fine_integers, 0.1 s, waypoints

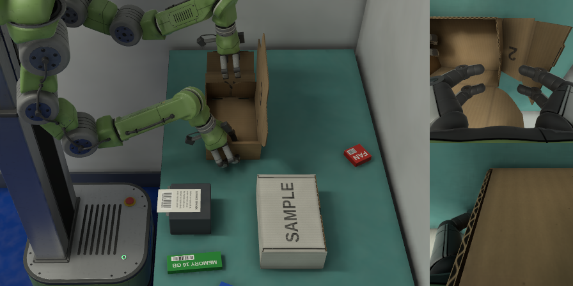R 533 -128 9, 51 -1 -86, 2 100 0, 12, tips 18 -18 129, 18 10 125, -18 11 129, -18 -18 129. L 534 110 144, 14 0 -99, 1 100 0, 52, tips 18 34 130, 18 -34 130, -18 -35 129, -18 36 128. Base. Camera 465 -1310 1355, 1 68 -74, 100 -1 0
53320,-12760,927,228,26073,-118,1216,1837,-1848,12923,1842,968,12492,-1842,1113,12904,-1842,-1815,12926,53383,10954,14438,171,29998,-52,5203,1832,3389,13003,1842,-3414,12956,-1842,-3532,12851,-1842,3596,12779,0,0,0

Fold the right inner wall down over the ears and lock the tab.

53252,-12761,365,164,26011,-76,1837,1838,-1782,12973,1842,1609,12891,-1842,1017,12906,-1842,-1664,12925,53745,20644,15429,166,29507,-324,4837,1830,3249,13146,1842,-3291,13045,-1842,-3332,13005,-1842,3251,13026,-3,-17,-1
